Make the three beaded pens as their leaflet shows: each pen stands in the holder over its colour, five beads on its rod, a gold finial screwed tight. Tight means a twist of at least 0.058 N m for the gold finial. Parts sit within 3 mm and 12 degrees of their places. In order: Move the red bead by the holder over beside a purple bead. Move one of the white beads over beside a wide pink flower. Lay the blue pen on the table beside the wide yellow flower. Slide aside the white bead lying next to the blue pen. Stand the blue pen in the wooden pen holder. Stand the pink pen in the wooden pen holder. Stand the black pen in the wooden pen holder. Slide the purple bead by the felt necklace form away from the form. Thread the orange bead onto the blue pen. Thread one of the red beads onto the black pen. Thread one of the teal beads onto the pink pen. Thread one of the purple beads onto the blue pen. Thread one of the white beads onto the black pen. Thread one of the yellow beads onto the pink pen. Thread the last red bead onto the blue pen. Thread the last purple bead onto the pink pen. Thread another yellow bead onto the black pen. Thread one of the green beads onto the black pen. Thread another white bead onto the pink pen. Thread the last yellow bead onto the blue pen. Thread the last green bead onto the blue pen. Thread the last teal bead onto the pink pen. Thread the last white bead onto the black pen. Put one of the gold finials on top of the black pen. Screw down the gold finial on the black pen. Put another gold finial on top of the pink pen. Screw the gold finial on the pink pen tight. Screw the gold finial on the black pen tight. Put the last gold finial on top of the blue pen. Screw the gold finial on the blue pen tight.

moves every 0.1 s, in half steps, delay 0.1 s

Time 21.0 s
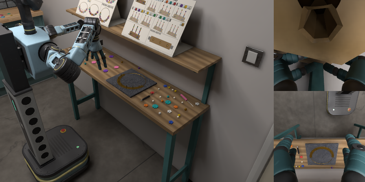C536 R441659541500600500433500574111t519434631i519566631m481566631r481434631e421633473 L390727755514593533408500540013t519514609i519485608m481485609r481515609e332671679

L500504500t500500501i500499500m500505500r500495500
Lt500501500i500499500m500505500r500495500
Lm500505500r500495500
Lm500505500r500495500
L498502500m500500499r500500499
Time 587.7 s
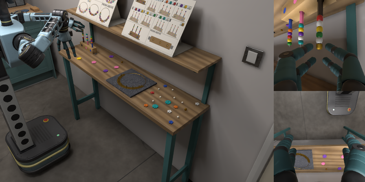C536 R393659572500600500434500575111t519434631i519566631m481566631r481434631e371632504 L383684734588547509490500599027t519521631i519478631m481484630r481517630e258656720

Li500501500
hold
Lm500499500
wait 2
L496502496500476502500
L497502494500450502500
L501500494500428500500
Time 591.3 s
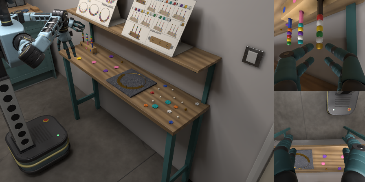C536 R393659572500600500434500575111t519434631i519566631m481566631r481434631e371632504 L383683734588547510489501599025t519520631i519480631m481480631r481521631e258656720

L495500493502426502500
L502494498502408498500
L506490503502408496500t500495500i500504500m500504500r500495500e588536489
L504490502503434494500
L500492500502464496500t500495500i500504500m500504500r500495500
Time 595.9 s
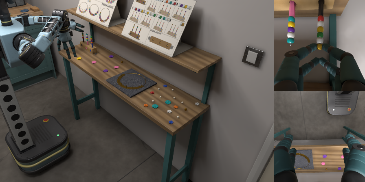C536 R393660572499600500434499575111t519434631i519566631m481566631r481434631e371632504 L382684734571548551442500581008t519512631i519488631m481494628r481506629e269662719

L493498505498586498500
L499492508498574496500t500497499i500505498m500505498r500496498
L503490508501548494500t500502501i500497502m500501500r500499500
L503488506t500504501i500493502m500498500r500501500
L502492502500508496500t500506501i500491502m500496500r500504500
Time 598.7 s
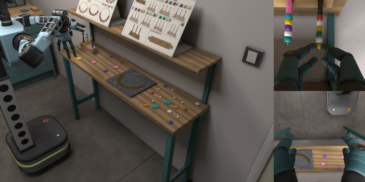C536 R393659572500600500434500575111t519434631i519566631m481566631r481434631e371632504 L383683735566547559433500574012t519513631i519485631m481489631r481513631e272662718

Lt500495498i500508497m500507497r500494497
Lt500491497i500513495m500511495r500490496
Lt500492497i500513495r500491496
L498500500500508500500t500492497i500513495m500507497r500493497
L494500499500538500500
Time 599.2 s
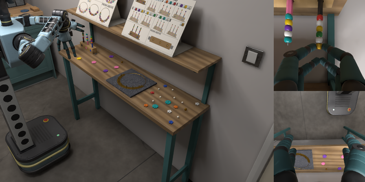C536 R393659572500600500434500575111t519434631i519566631m481566631r481434631e371632504 L383683735566547558434500575009t519512631i519487631m481495629r481507629e272662718

L492502499500570502500e425474510
L490502501500584500500e421462510
L492500503498586498500
L495494506498572496500t500496498i500507497m500504498r500496498
L499488508499548494500t500501500i500499500m500501500r500499500
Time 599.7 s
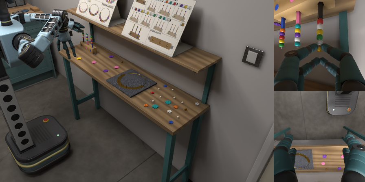C536 R392659572500600500434500575111t519434631i519566631m481566631r481434631e371632504 L382685733584549522475500597004t519510630i519490630m481495629r481507629e260657720

Lt500503501i500495501m500498500r500502500
L502490502t500506501i500493501m500496500r500504500
Lt500508501i500491501m500491500r500507500
Lt500510500i500490500m500489501r500509501
Lt500506501i500495501m500490502r500508502
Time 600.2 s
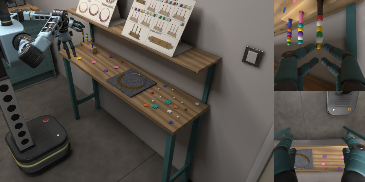C536 R393659572500600500434500575111t519434631i519566631m481566631r481434631e371632504 L383683734588547509490501599019t519517631i519482631m481489629r481512629e258653720

Lt500502500m500493501r500506501
Lm500495501r500504501
Lr500503501
hold
hold
L496502496502476502500
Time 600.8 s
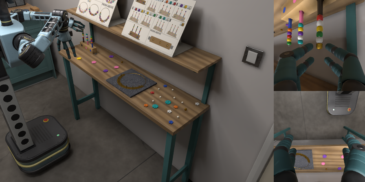C536 R393659572500600500434500575111t519434631i519566631m481566631r481434631e371632504 L383683734588547509490501599026t519521631i519479631m481480631r481520631e258653720

L495504493502452502500
L497502494502430500500
L502496498502414496500
L506490501503408494500t500496500i500506500m500504500r500495500
L504490500501428494500
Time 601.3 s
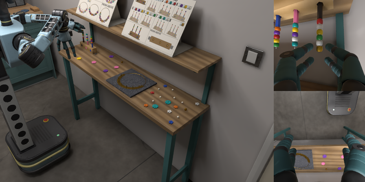C536 R393659572500600500434500575111t519434631i519566631m481566631r481434631e371632504 L382685734577549541454499589026t519521631i519479631m481479631r481521631e262658720

Lt500496500i500506500m500504500r500495500
Lt500496500i500506500m500504500r500495500
Lt500496500i500506500m500504500r500495500
Lt500496500m500504500r500495500
L498498500t500500501i500501499m500504500r500496500
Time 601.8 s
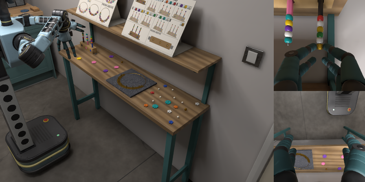C536 R393659572500600500434500575111t519434631i519566631m481566631r481434631e371632504 L383684735566547559433500574011t519514631i519487632m481486631r481512631e272662718

Lt500501500i500501499m500504500
Lt500496498i500507497m500503498r500496498
Lt500492497i500512496m500507497r500492496
L498500500500508500500t500490496i500515494m500510495r500489494
L494500499500538500500r500491496
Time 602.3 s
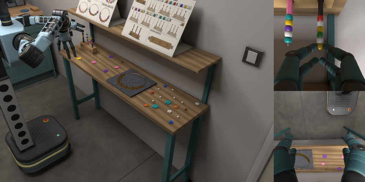C536 R393659572500600500434500575111t519434631i519566631m481566631r481434631e371632504 L383684735566547559433500575009t519513631i519489631m481492629r481506629e272662718

L492502499500570502500e425474510
L490500501500584500500e423462510
L492500503500586500500
L495496508498572496500t500495498i500509496m500504498r500496498
L499492508499548494500t500499500i500502500m500501500r500499500
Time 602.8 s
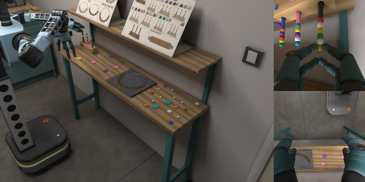C536 R392659572500600500434500575111t519434631i519566631m481566631r481434631e371632504 L382684733584549523475499597008t519513630i519489631m481493628r481505629e260657720

Lt500502500i500498500m500498500r500502500
Lt500504500i500497500m500496500r500504500
Lt500507500i500492499m500493500r500509500
Lt500507500i500492499m500491501r500511501
L498498500t500503500i500494500m500492502r500510502
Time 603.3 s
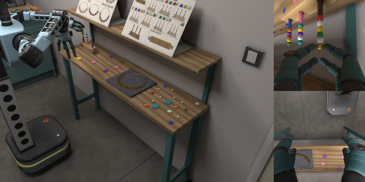C536 R393659572500600500434500575111t519434631i519566631m481566631r481434631e371632504 L383683734588547509489500599019t519519631i519484631m481488629r481511629e258653720

Lm500494502r500507502
Lr500505501
Lm500497501
hold
hold
L496502496502478502500
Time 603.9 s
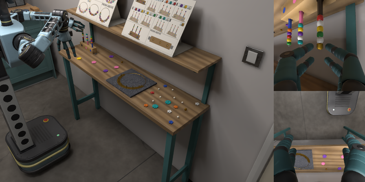C536 R393659572500600500434500575111t519434631i519566631m481566631r481434631e371632504 L383683734588547509489500599025t519520631i519479631m481480631r481520631e258653720

L494502495502454502500
L496500496502430500500
L500496500500412498500
L504492500500406496500t500496500i500505500m500505500r500496500
L504490500503428494500
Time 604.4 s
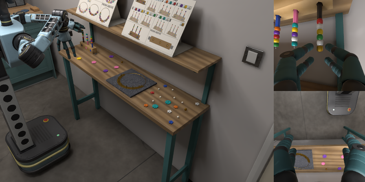C536 R393659572500600500434500575111t519434631i519566631m481566631r481434631e371632504 L382684735574549546448499585024t519520631i519480631m481480631r481520631e266659720

Lt500496501i500505500m500505500
Lt500496501i500505500m500505500r500496501
Lt500496500i500505500m500505500r500496500
Lt500494500i500505500m500505500r500496500
Lt500499500i500501500m500504500r500495500
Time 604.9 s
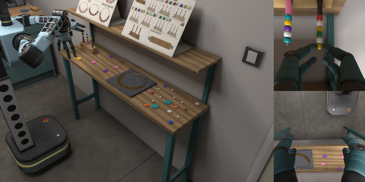C536 R393659572500600500434500575111t519434631i519566631m481566631r481434631e371632504 L382683735566547559433500575012t519514632i519486632m481488631r481514631e271661719

Lt500497499i500505498m500503499r500497499
Lt500494497i500510496m500507497r500493497
Lt500491496i500515494m500511495r500489495
L496500500500508500500i500514494
L494500499498538500500t500491497i500515494m500507497e455484507
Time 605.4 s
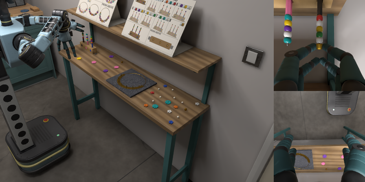C536 R393659572500600500434500575111t519434631i519566631m481566631r481434631e371632504 L383684735566547559434499575009t519512631i519487631m481494629r481507629e271661719

L492502499498570502500
L492500501498584500500
L494500503498586500500
L497496506500572496500t500494498i500509497m500504498r500496498
L501492508501548494500t500499499i500502499m500501499r500499499
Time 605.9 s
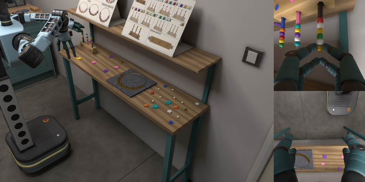C536 R393659572500600500434500575111t519434631i519566631m481566631r481434631e371632504 L382685734585549518479500598008t518512631i519488631m481495629r481507629e259655720

Lt500502500i500498500m500498500r500502500
Lt500504500i500496500m500496500r500504500
Lt500506500i500494500m500492501r500507501
L496496498t500507500i500493500m500489502r500509502
Lt500505500m500490502r500509502
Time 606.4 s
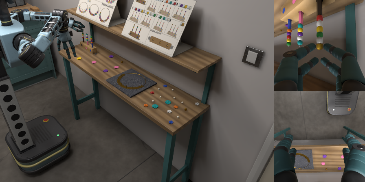C536 R393659572500600500434500575111t519434631i519566631m481566631r481434631e371632504 L383684734588547509490500599021t518519631i519482631m481487630r481513629e258654720

Lt500502500m500493501
Lm500495501r500504501
hold
Lr500502500
Lm500499500
Lr500501500
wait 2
L496502496500476502500
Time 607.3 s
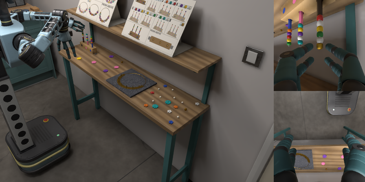C536 R393659572500600500434500575111t519434631i519566631m481566631r481434631e371632504 L383683734588547509490500599026t518521631i519479631m481479631r481521631e258654720

L494502495500452502500
L496500496500430500500
L500494500500414496500e561536494
L504492502503408494500t500495500i500506500m500505500r500495500
L504490502503430494500
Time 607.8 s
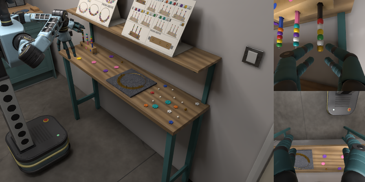C536 R393659572500600500434500575111t519434631i519566631m481566631r481434631e371632504 L382685734579549535459500591026t518521631i519479631m481479631r481521631e262658720

L502492500502458496500t500495500i500506500m500505500r500495500
L498494500t500495500i500506500m500505500r500495500
Lt500495500i500506500m500505500r500495500
Lt500495500m500505500r500495500
L498500500500508500500t500498499i500504498m500502499r500498499
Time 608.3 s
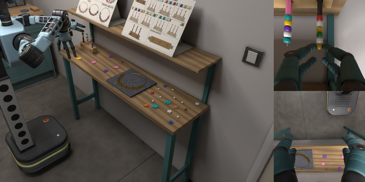C536 R393659572500600500434500575111t519434631i519566631m481566631r481434631e371632504 L382684735566547559433500574011t518513632i519486632m481487631r481513631e271661719

L496500498500538500500t500495497i500509496m500506497r500495497
L492502497500570500500t500492496i500514493m500510495r500491495e421472510
L492500499498584500500i500514494m500510496r500490496
L494498501498584498500t500492497m500507497
L497494506498572496500t500495498i500508497m500504499r500496499
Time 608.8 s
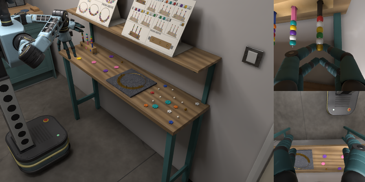C536 R393659572499600500434499575111t519434631i519566631m481566631r481434631e371632504 L383684734579548537458499591007t518512630i519489630m481494628r481507628e263658720

L499492506500548496500t500498499i500502499m500501499r500499499
L497490506500526496500t500502500i500498500m500498500r500502500
Lt500504500i500496500m500496500r500504500
Lt500506500i500494500m500493500r500506500
Lt500507500i500492500m500490501r500509501
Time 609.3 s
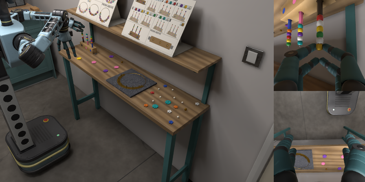C536 R393659572499600500434500575111t519434631i519566631m481566631r481434631e371632504 L383684734588547509489500599010t518514630i519487631m481492629r481508628e258653720

Lt500505501m500491502r500509502
Lm500493502r500508502
hold
Lm500497501r500503501
hold
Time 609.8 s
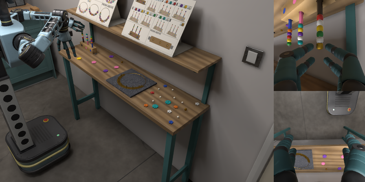C536 R393659572500600500434500575111t519434631i519566631m481566631r481434631e371632504 L383684734588547509490500599025t518520631i519479631m481481631r481520630e258653720

hold
L494502497500476500500
L490502495500454500500
L488500495500432498500r500501500
L494494497502416496500
L502490502502406496500t500495500i500504500m500505500r500496500
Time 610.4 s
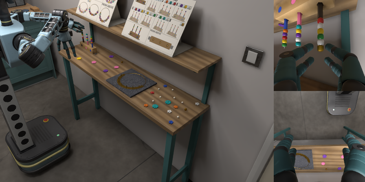C536 R393659572500600500434500575111t519434631i519566631m481566631r481434631e371632504 L381685734582549530466500594025t518520631i519479631m481479631r481521631e261657720

L504488502503426494500
Lt500495500m500505500
Lt500495500i500504500m500505500r500496500
Lt500495500i500504500m500505500r500496500
L496500500500498500500t500495500m500505500r500496500
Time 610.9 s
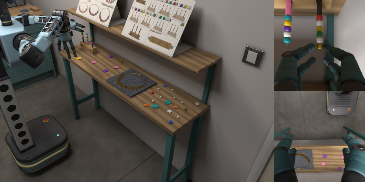C536 R393660572499600500434500575111t519434631i519566631m481566631r481434631e371632504 L382683735566547558434500575015t518514631i519483631m481485631r481516631e270661719

Li500504500r500496500
Li500501500m500501500r500499500
Lt500496498i500506498m500505498r500495498
Lt500493496i500511495m500510495r500491496
L498500500500506500500t500491496i500513495m500511495r500489496
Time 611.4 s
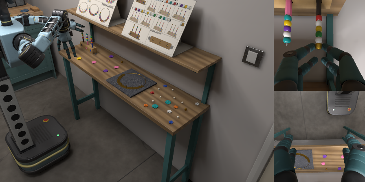C536 R393659572500600500434500575111t519434631i519566631m481566631r481434631e371632504 L381683735566547559433500574010t518511632i519485631m481490631r481512631e270661719

L496500500500534500500i500514495m500509496e461484506
L496502500500566502500m500507497r500493497
L496500500500582500500
L496500502498584500500
L500498504498576498500t501494498i500510496m500505498r500495498
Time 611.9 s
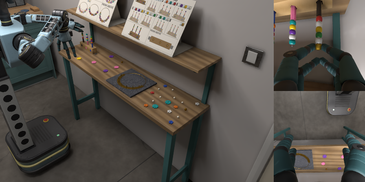C536 R393659572499600500434499575111t519434631i519566631m481566631r481434631e371632504 L382684734579548539456499590008t518510631i519486631m481495629r481507629e262658720

L501492506498552496500t500498499i500503499m500502499r500498499
Lt500501500i500499500m500499500r500501500
L500492502500510496500t500503500i500497500m500497500r500503500
Lt500505500i500495500m500495500r500505500
Lt500510500i500491500m500489501r500510501
